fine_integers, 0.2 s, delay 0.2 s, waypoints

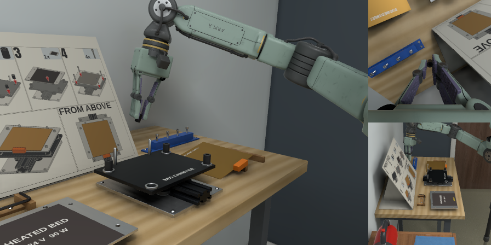R 705 343 93, -7 22 -97, -18 96 23, 12. Base. Camera -158 447 259, 95 -24 -21, -23 -97 5
70526,34289,9315,2948,-30569,-3513,1195,0,0,0

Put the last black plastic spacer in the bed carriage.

61908,29396,10490,-1080,-30823,-1983,914,-17,9,2
